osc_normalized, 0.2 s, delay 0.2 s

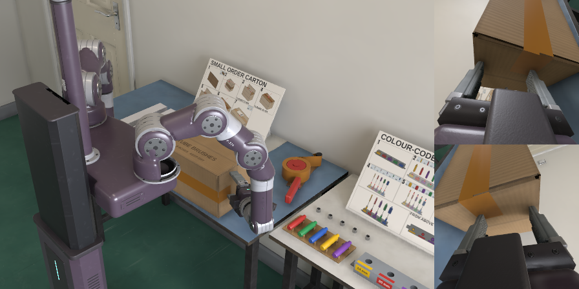R 390 -156 882, 35 93 -7, 12 3 99, 80. L 358 203 883, 51 -86 -4, -12 -3 -99, 81. Base. Camera -662 -1236 2014, 57 62 -54, 74 -67 0

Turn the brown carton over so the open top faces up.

[0.017, 0.004, 0.084, 0.020, -0.230, 0.121, -0.70, 0.014, 0.002, 0.083, 0.024, -0.229, -0.135, -0.70, 0.000, 0.000, 0.000]
